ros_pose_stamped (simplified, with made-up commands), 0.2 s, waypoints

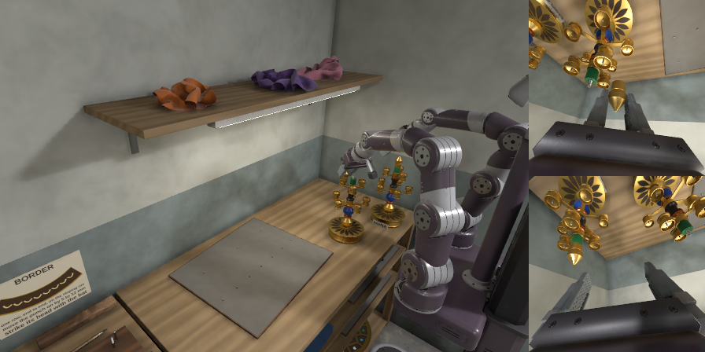R 372 -271 379, 59 -15 -79, 25 97 0, 94. L 459 -54 322, 52 -30 -80, 51 86 1, 31. Base. Camera -61 1011 843, 60 -67 -43, -74 -67 2
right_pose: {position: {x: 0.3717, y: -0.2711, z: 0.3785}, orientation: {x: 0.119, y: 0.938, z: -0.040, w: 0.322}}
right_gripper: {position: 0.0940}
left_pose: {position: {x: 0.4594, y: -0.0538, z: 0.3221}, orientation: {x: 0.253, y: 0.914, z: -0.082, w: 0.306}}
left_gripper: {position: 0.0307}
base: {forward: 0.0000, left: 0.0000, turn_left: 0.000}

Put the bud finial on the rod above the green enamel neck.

right_pose: {position: {x: 0.3718, y: -0.2712, z: 0.3784}, orientation: {x: 0.119, y: 0.939, z: -0.039, w: 0.322}}
left_pose: {position: {x: 0.4511, y: -0.0972, z: 0.3349}, orientation: {x: 0.293, y: 0.900, z: -0.100, w: 0.305}}
left_gripper: {position: 0.0000}
